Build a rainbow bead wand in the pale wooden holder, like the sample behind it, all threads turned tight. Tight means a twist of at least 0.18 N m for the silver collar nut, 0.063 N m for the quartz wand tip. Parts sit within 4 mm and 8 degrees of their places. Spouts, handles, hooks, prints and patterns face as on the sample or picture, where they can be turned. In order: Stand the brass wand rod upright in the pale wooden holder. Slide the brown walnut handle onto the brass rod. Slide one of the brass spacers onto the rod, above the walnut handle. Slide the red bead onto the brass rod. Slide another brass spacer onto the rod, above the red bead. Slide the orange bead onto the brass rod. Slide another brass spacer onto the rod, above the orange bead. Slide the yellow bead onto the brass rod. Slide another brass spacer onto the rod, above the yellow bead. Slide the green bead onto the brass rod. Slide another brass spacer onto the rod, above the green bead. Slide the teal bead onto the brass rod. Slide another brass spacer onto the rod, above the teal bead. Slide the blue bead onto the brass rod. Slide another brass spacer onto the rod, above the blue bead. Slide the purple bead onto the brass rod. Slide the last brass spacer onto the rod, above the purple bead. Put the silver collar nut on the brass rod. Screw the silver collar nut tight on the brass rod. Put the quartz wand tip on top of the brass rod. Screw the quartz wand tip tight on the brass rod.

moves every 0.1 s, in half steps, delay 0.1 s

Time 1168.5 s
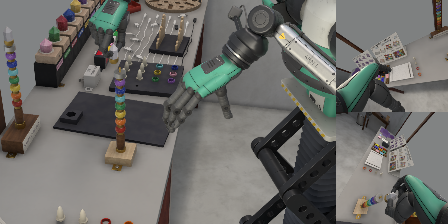C533 R474658560500600500453500412007t518531607i518561609m506545563r490543556l478542551e534612649 L522643471500600500597500523096t515512623i521394624m504394625r487393622l472396602e609627429

hold
Rt499505497
hold
hold
R508500494
R515500489
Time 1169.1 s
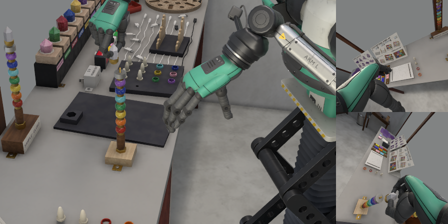C533 R474658560500600500453500412007t518531607i518561609m506545563r490543556l478542551e534612649 L522643471500600500597501523096t515512623i521394624m504394625r487393622l472396602e609627429

R517500490
R514502492
R509508496
R503512498
R502512499
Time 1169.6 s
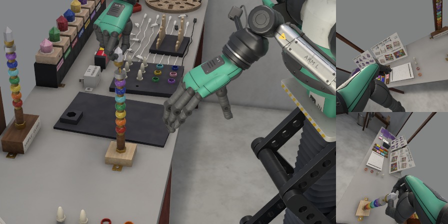C533 R477659558500600500453500412007t518531607i518561609m506545563r490543556l478542551e534612650 L522643471500600500597501523096t515512623i521394624m504394625r487393622l472396602e609627429

R500510500
R500510500
R500510500
hold
R501506502
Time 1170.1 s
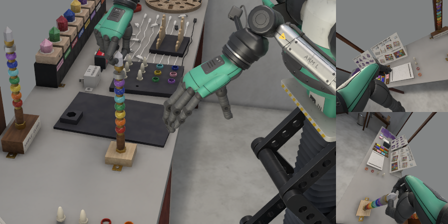C533 R477662558500600500453500412007t518531607i518561608m506545563r490543556l478542551e534613650 L522642471500600500597501523096t515512623i521394624m504394625r487393622l472396602e609627429

hold
hold
hold
R500506500500514500500t499507496i502489494
R501506502500534500500i502488494
R501506502502562499500t499508496e506468495
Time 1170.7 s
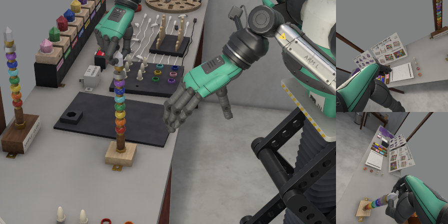C533 R478662558500600500447499415007t517531607i518561608m506545563r490543556l478542551e534613650 L522643471500600500597501523096t515512623i521394624m504394625r487393622l472396602e609627429

R501506502500582497500
R503506500499594498500
R504506502500600500500
R501506502500602500500e480460438
R503506500500602500500
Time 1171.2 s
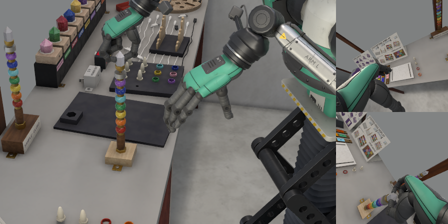C533 R478662558500600499403500474007t517531607i518561608m506545563r490543556l478542551e534605646 L522642471500600500597501523096t515512623i521394624m504394625r487393622l472396602e609627429

R503506500502602499500
R504506499502602499500e473480408
R503506498500602497500
R504506499502598499500
R500500500500496500500e501500504
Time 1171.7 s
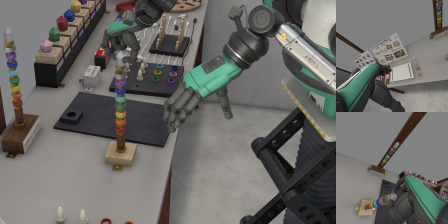C533 R479662558500600499420500559007t517531607i518561608m506545563r490543556l478542551e529598625 L522642471499600499597501523096t515512623i521394624m504394625r487393622l472396602e609627429

hold
hold
hold
hold
R498500497502496499500t500507497i502490495
